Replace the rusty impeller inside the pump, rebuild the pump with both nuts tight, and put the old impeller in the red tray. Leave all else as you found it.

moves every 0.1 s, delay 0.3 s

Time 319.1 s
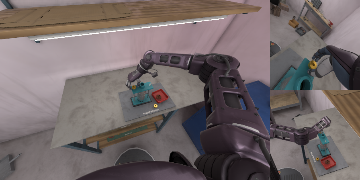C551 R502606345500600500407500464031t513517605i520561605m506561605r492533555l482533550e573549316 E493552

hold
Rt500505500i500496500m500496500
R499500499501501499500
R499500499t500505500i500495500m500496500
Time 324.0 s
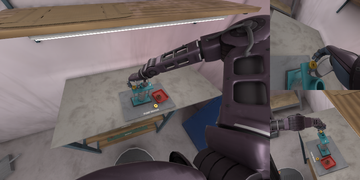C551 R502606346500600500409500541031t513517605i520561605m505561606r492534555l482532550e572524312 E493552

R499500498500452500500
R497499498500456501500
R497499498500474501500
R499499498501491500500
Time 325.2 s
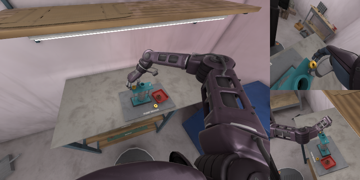C551 R502606345499600500409500458028t513519605i520560606m505559606r492534555l482532550e572549316 E493552

R499500499500504499500i499494500m500500499
R499500499500522499500t500505499i499498499m500497499
R500500499500540500500t501511498i499496499m500494499r500500499l500500499e522480489
R500500499501544501500t501512498r500500497l501500498
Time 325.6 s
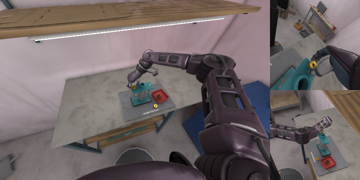C551 R502606345499600500409500459022t512519605i521553606m505555606r492534555l482532550e572549316 E493552

R500500499501540500500t502513497i499494498m500494498
R499500499500537500500i498493498m499492497l501500498
R499500499499533500500t503514496i498492497m499491496r500500498l501500498e492467497
R499500498499530500500t503515496i498491497m500491496r500500498e498485498
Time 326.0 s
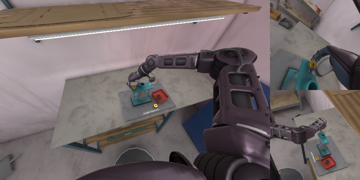C551 R502606346500600501400500510020t512522604i521554606m505555606r492534554l482533549e578542314 E493552

R500500498500529500500t503511497i499493498m500493497r500500498l500500498
R500500498500534500500t503513497i499492498m500491497r500500498l500500498
R500499498500543500500t503515496m500490496r500500498l500500498
R499499498500551500500i498490497r500500498
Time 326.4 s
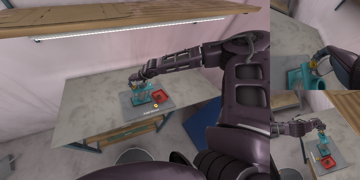C551 R502606345500600500415500553019t511522604i520553605m505555605r492534551l483533547e577531312 E493552

R499499499501554500500m500489496r500501498l500501499
R499500498500555500500l500501499e457494515
R499500497500554500500t503515496e444471511
R499499497500554499500e435461505
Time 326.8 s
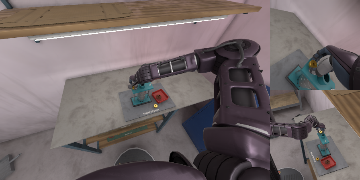C551 R502606345500600500462500592019t512523604i521554606m506555606r492533549l482533545e575537314 E493552

R499499497500554498500e433465499
R499499497500544499500e444474495
R499499497500524499500r499501499l500501499
hold
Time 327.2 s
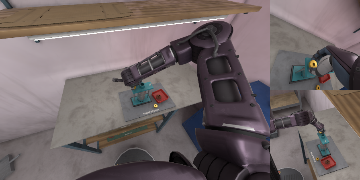C551 R502606345499600500537500593019t512523604i520554606m506555606r492534548l482534544e555528318 E493552

hold
Rt502512497i499492497m499491496r500501500
Rt500505499i499497499m500497499
Rt499499500i500501500m500501500r500499500
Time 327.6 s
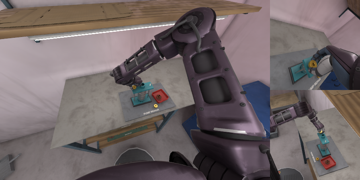C551 R502606345500600501563499578019t513522604i520554606m506555606r491535547l482535543e540522317 E493552

R498499497499496500500t500497500i500503500m500503500r500499500
R499499498500478500500t500495500i500504500m500505500
R499499499500459500500t500495500i499507499m500506499r500499502l500499501e527492496
R500500498500449500500t500498500i499505499r500499505l500499505e544503498
R499500498500448500500i499502500m500501500l500500504e561523500
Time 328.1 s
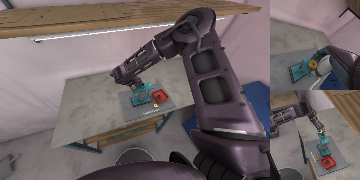C551 R502606345500600500562500579023t513521605i521556606m505557606r491535547l482535543e541522317 E493552

R500499499500448500500m500499500l500500502e565535497
R501500500500447500500r500500502l500500501
R500500500500447500500l500500501e541513488
R498500498500449500500r500500502
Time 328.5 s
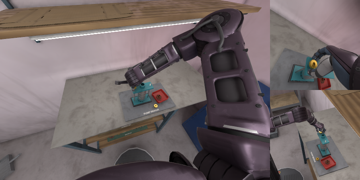C551 R502606345500600500500500600033t513517605i520562605m505563605r492533551l482534547e558524317 E493552

R498499499500460501500r500500502l500500501
R499498500500471501500
R499499500500477500500l501500501e489482499
R499499501501479500500l501499502e499502501
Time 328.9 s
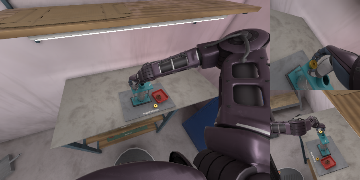C551 R502606345501600500431501573032t513517605i520561606m505561605r492533553l481534548e574530313 E493552

R498499501501477500500l500500501
R500500499500471500500l500499501e525553502
R501500499500464500500
R501500499500458500500
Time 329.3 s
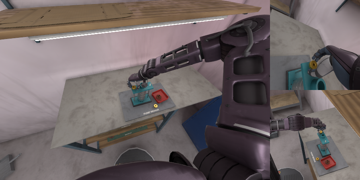C551 R502606345500600500410500543032t513517605i520561606m505561605r492533555l482533549e573525312 E493552

R498500498500452500500
R497499498500457500500
R498499498500476500500
hold
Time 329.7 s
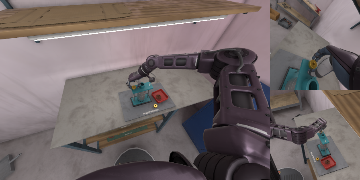C551 R502606346500600500400500496032t513517605i520561606m505561605r492533555l482532550e577544314 E493552

R500499498501499500500
hold
hold
R498500500t500505500i500494500m500495500
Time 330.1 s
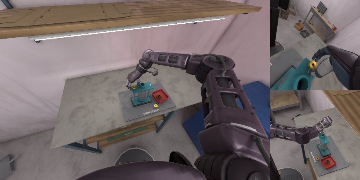C551 R502606345500600500409500458032t513517605i520561606m505561605r492533555l482532550e572550316 E493552

hold
R500500499500501500500t500505500i500494500m500495500
Rt500499500i500494500m500495500
R499500498500501500500i500494500m500495500
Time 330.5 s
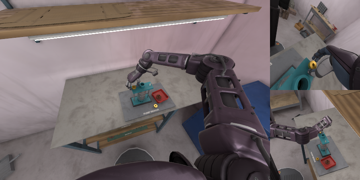C551 R502606345500600500409500458029t513518605i520560606m505560605r492533555l482532550e572550317 E493552

R498500498500504500500t500505499i500497499m500498499
R500501499500522499500t501513497i499497498m500498498r500501498l500501498e514489493
R501500500500540499500t502519495i499495498m500496498r500500497l501500498
R500499499500544500500i499494498l501500498
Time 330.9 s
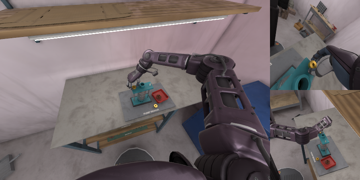C551 R502606345499600500409500459023t512519605i520554606m505555606r492533555l482532550e572550317 E493552

R498499498501540501500t502514496i499492497m499493497r500500498l501501498e509469492
R498500499500536500500i498491497r500500498l501500498
R498499498500533500500t503513496r500500498l500500498
R499499498499530500500e497484498
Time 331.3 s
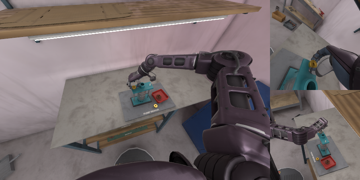C551 R502606346501600500400501503020t512523604i520555606m506556605r492534553l482533548e578543313 E493552

R499500498499528501500t503514496i499492498m500494498r500500498l500500498e507511499
R499500499500533501500e509525501
R500499499501543500500
R499499499501551500500t504514497m500493498r500501499l500501499
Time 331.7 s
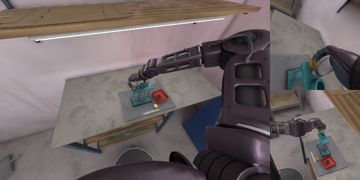C551 R502607345501600500412501548020t511522604i519554605m504555605r492533550l482533546e577531312 E493552

R498499499500554500500e472510514
R498499499500554500500e458489515
R499500498500554500500e444469512
R499499498500554499500t504513496i498491497r500501499l500501499e436463507
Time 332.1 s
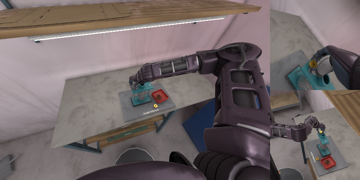C551 R502606345500600500452500588020t512523604i520555606m505556605r492534549l482533544e576539314 E493552

R499499498500554499500e434464500
R499499498500547499500e442472496
R499499498500528499500
Rr499501499
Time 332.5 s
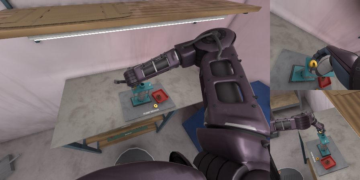C551 R502606345499600500525500597020t512523604i520555606m504556605r492535548l482534544e556530318 E493552

hold
hold
hold
Rt501513496
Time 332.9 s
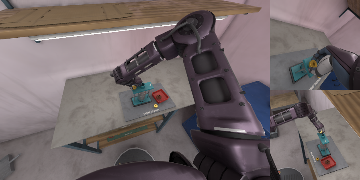C551 R502607346500600501563500577020t513523604i520555605m504556605r492535547l482535543e542523317 E493552

R499498497
hold
hold
Rt500511497i499491497
Rt500505499i500496499m500497499
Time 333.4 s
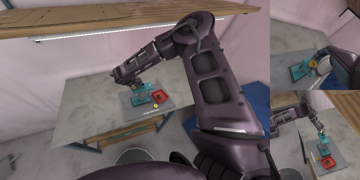C551 R502607345500600500563500577020t514523604i520555605m504555605r491536547l482535543e541523317 E493552

Rt500499500i500501500m500501500
R499498497500496500500t500497500i499503500m500503500
R499499497500478500500t500495500i499504500m500504500e512493497
R499499498500459500500t500496500
R500499498500449500500t500498500m500502500e541499496
R500500498500447500500e558517498
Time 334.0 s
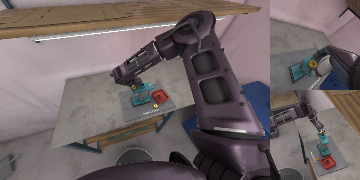C551 R502606345500600500562500579024t514522604i520558606m504558606r491536547l482535543e542523317 E493552

R499500499500447500500e565534497
R500500500500447500500
R500500500500447500500e543516488
R499500498500448500500r500499503l501498502
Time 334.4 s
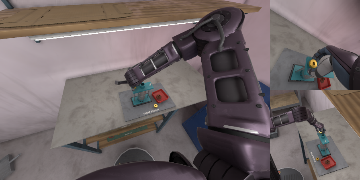C551 R502606345500600500501500600030t514518604i519561606m504561606r491536547l482535543e558523316 E493552

R498499499500458501500t499499500m501500500l501498503
R499498500500470501500i501500500r500498503l500499504
R499499500500476500500r500498503l500500503e493487499
R498499501501477500500r500498503l500500503e505509501
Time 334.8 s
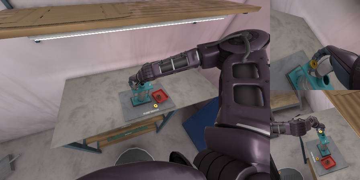C551 R502606344501600500431501572030t514518604i519561606m504561606r491536547l482535543e575530313 E493552

R498500500501474500500r500500502l501499502e519537502
R500500499500467500500r500500502l501499502e520555503
R501500499500461500500l500500501e510556504
R500500499500456500500r500500502l500500501
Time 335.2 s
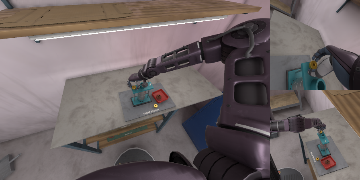C551 R502606345500600501409500541031t513518604i520561606m505561606r491533552l482533548e574527312 E493552

R498500498500452500500
R497499498500464501500r500501501
Rr500501501
R500499498501496500500
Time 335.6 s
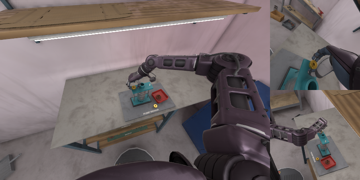C551 R502607345500600500401500489031t513517604i520561606m505561606r491533554l482533549e577548314 E493552

hold
hold
hold
hold
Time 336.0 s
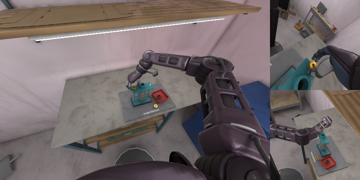C551 R502606345499600500409499458031t513517604i520561606m505561606r492534555l482533550e573552316 E493552

R499500500
R500500500
hold
hold
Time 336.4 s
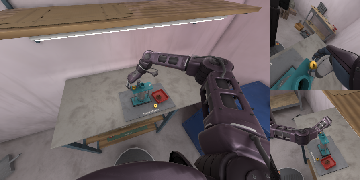C551 R502606345499600500409499458031t513517604i520561606m505561606r492534556l482533550e573552316 E493552

hold
R499500499500501499500t500505501i500494500m500494500
hold
Rt500505500i500494500m500494500
R499499499500501500500t500501500i500493500m500494500
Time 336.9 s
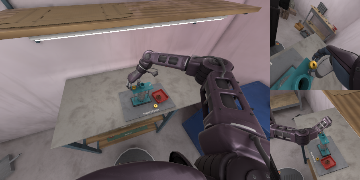C551 R502607345499600500409499458031t513517604i520561606m505561606r492534556l482533550e572552316 E493552

Rt500501499i500493499m500499499
R499500499500504500500t500506499i499498499m500497499
R500500499500522500500t501513497i499497498m500495497r500500498l500501499e515491494
R500500499500540500500t501515497i499496499m500494498l501500498
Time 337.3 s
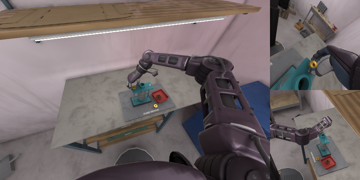C551 R502607345500600500409500459022t513520605i521554606m505556606r492534556l482533550e572552316 E493552

R500499499501544500500t502513497i499495499r500500497l501500498
R499499499501540500500t502513497i498493498m499493498l501500498e508468493
R498500499500537500500t502513496i498491497m499491496r500500498l501500498e497458496
R499499499500533501500t502515496m499490496r500500498l500500498e488459498
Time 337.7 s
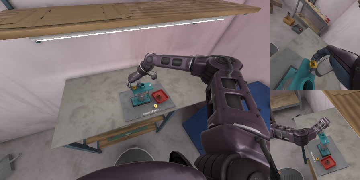C551 R502607345500600500401500488020t512522605i521554606m506556606r492534554l482533549e578548314 E493552

R499499498499530501500r500500498l500500498
R499499498499529500500m500492497r500500498l500500498
R500500499500534500500t503515496r500500498
R500499499500543500500
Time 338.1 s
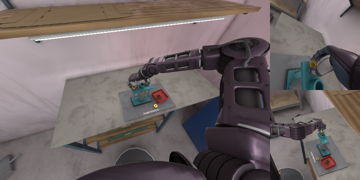C551 R502607346500600501408500540019t512523605i520554606m505555605r492534552l483533546e578533312 E493552

R500499499500551500500e486515510
R499499499501554500500t503514496i498490497m500490497r500501498l500501499
R499499498501554500500e461496514
R499499498500554500500e447478511
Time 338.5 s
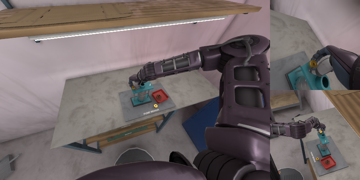C551 R502607345500600500438500578019t512523605i521554606m505556606r492533549l482533544e577534313 E493552

R499499498499554499500e437467506
R499499498500554499500e432465499
R499499497500545499500e444473495
R500498497500525499500
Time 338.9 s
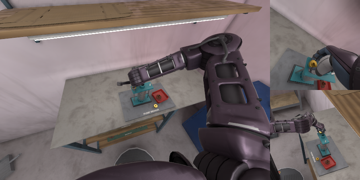C551 R502606345499600500509500600019t513523605i521554606m505556606r492534548l482534543e561532318 E493552

hold
hold
R499499497
Rt500509498i499495498m500496498r500501500
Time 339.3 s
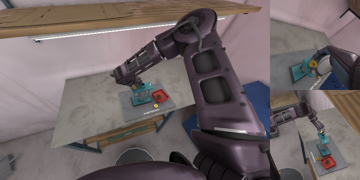C551 R503606345500600501563500578019t513523605i521554606m505555606r492534548l482534543e542522317 E493552

Rt500501500i500499500m500499500r500500499
Rt500498500i500502500m500502500r500499500
R499499498500499500500t500496500i500504500m500504500r500499500
R499499498500489500500t499494499i499507499m500506499r500500501l500500501
R499500499500470500500t499496499r500501504l500500503e518492497
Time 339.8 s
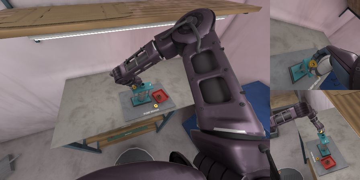C551 R502606345500600500564500577021t514522605i521555606m505556606r492535547l482534543e541522317 E493552

R500500499500454500500t499499500i499503500m500502500r500500504l500499502
R500500498500448500500l500499504e552510499
R500499498500447500500i500499500m500499500r500500502e567530499
R500500500500447500500r500500502l500500503e565531494
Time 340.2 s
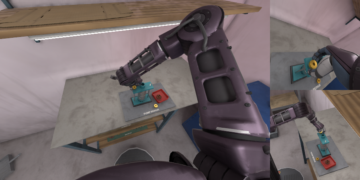C551 R502606346500600500540500592033t513517604i520562605m505562606r492534550l482534545e544521317 E493552

R501500500500447500500e551522489
R499500499500447500500r500500502
R498499498500452500500l501500501
R498498499500464501500r500500502
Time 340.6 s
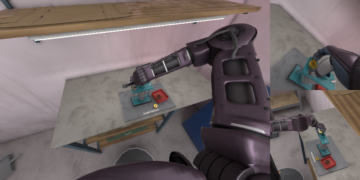C551 R502607345500600500465500594031t513517605i520561605m505561606r492534553l482533549e566529315 E493552

R498499500500475501500
R499500501500479500500e493490500
R499499501501480500500
R499500500500476500500e523540502
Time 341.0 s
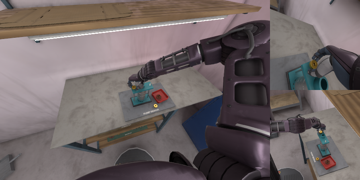C551 R502606345500600500418500557031t513518605i520561605m505561606r492534555l482533550e573526312 E493552

R499500498500468500500e526559502
R501500498500462500500e515561503
R500499499500456500500
R498499499500451500500
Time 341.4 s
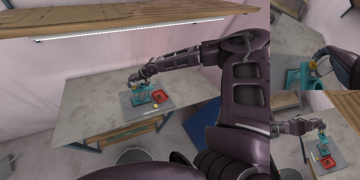C551 R502607346501600500404500528031t513518605i520561605m505561606r492534555l482533550e575530313 E493552

R497499498500462501500
R498499498500481501500
hold
hold
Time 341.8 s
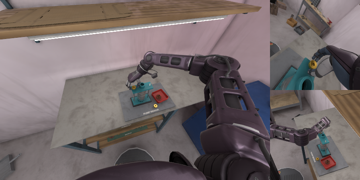C551 R502606345500600500406500466031t513518605i520561605m505561606r492534556l482533550e575550315 E493552

hold
hold
R498500499501501499500t500506500i500495500m500494500
R499500499
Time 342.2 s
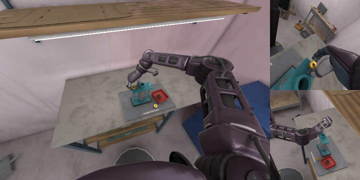C551 R502606345499600500409499458031t513518605i520561605m505561606r492534556l482533550e572552317 E493552

Rt500506500i500495500m500494500
R499500499500501500500t500500499i500495500m500494499
Ri500495500m500499499
R499500499500504500500i500495500e503496499
